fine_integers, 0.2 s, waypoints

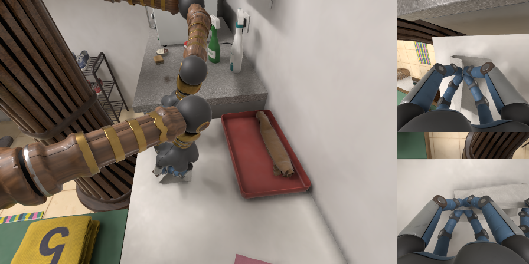R 602 -179 890, -38 -3 -92, 34 93 -17, 5, tips 0 -11 176, 11 -2 176, -1 13 176, -10 3 175. L 533 1 893, -40 -1 -92, 33 93 -15, 3, tips 0 13 175, 10 -1 173, 0 -10 173, -10 2 174. Base. Camera 834 -444 1419, -26 62 -74, 94 33 -5
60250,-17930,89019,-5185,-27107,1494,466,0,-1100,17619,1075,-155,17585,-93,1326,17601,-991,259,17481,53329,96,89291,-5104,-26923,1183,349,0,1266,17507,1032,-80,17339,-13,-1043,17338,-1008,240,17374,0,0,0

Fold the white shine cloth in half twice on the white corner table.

61275,-17578,88072,-5132,-26416,2130,0,0,322,16631,-1203,32,16007,-22,-986,16098,1058,13,16103,54228,528,88167,-5040,-26209,1710,0,0,68,16711,-709,18,16168,-24,727,16166,816,30,16138,-3,5,4
